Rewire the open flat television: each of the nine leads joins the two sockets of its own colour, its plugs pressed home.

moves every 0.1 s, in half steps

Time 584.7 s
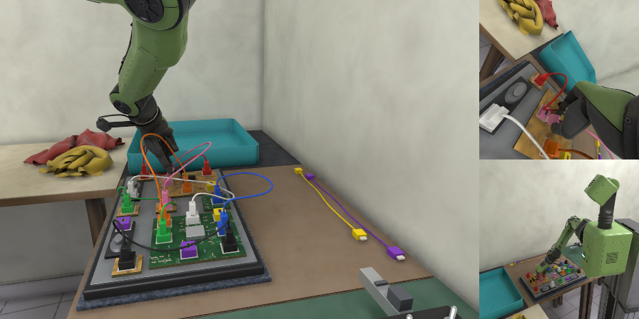C518 R454569438534594500485505599007t515532624i515563625m506545563r490543555e474479363

R497506516507496507500
R498502514505498507500
R498502512503498507500
R498500510503498507500
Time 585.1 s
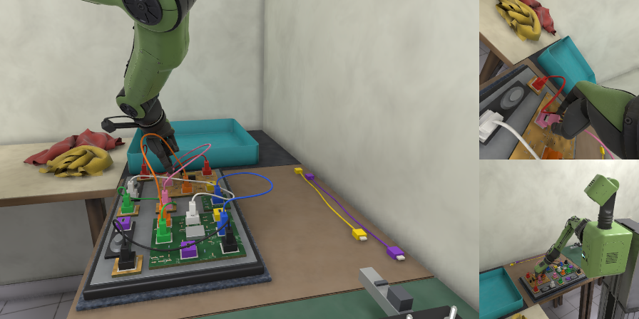C518 R454569441529595504483501599007t515532624i515563625m506545563r490543555e474479363

R499502506503498505500
R502504502
R500506500502500502500
R500504500501500504500
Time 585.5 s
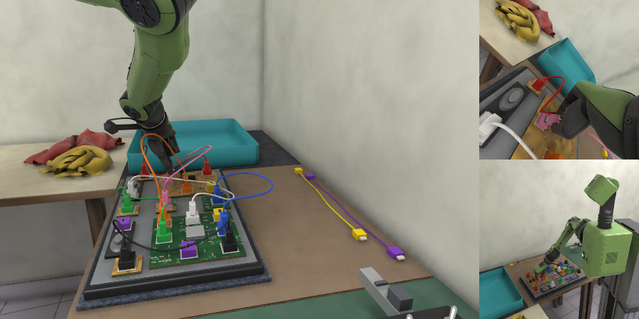C518 R454570442526596506483499598007t515532624i515563625m506545563r490543555e474480362

R500504500
R498504500
R496502497t501508498i501491497
R494500497t502510498i502489497
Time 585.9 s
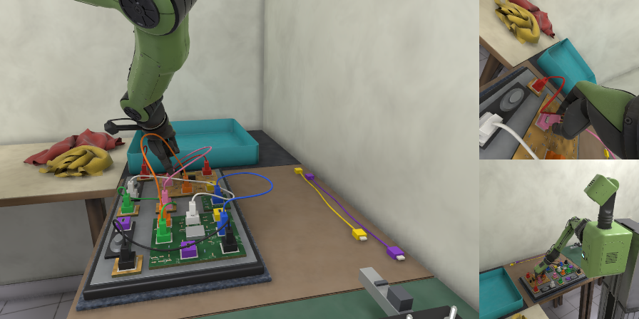C518 R453570442526597506482499598007t514532624i515562625m506545563r490543555e474480362

R492500497t503512497i502487496
R490500498500500502500t503513496i503486495
R488500498t503515495i503484494
R489502496502498502500t503517495i503482494
